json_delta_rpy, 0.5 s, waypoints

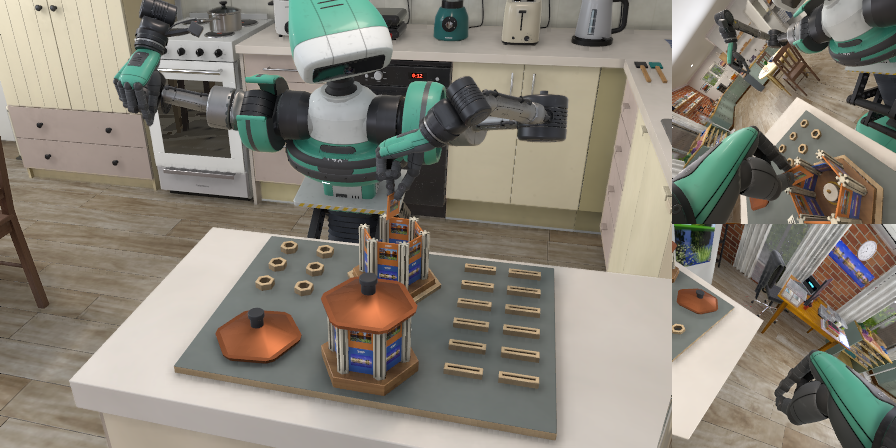R 399 -325 287, 0 0 -100, 99 -12 0, 0, tips 13 41 123, 19 51 125, 6 44 68, -10 41 60, -21 40 55. L 480 209 207, 9 -13 -99, 20 97 -11, 0, tips 15 -39 124, 16 -52 126, 7 -45 65, -10 -41 59, -22 -41 53. Base. Camera 1543 412 718, -85 -25 -47, -27 96 -3

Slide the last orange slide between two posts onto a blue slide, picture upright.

{"right": {"position": {"x": 0.0, "y": -0.1, "z": 0.1}, "thumb": {"thumb_x": 1.0, "thumb_y": 2.4, "thumb_z": -1.2}, "index": {"index_x": 0.0, "index_y": -2.5, "index_z": -1.0}, "middle": {"middle_x": 0.0, "middle_y": 0.0, "middle_z": -0.3}, "ring": {"ring_x": -0.1, "ring_y": 0.1, "ring_z": -0.1}, "little": {"little_x": 0.3, "little_y": 0.0, "little_z": -0.1}}, "left": {"position": {"x": -23.8, "y": -38.3, "z": -11.0}, "rotation": {"roll": -0.3, "pitch": -0.8, "yaw": -14.5}, "thumb": {"thumb_x": 0.2, "thumb_y": -6.6, "thumb_z": -1.9}, "index": {"index_x": 1.5, "index_y": 6.3, "index_z": -2.4}, "middle": {"middle_x": 0.0, "middle_y": -0.1, "middle_z": 0.0}, "ring": {"ring_x": 0.7, "ring_y": 0.4, "ring_z": 0.5}, "little": {"little_x": 0.7, "little_y": 0.5, "little_z": 0.2}}}
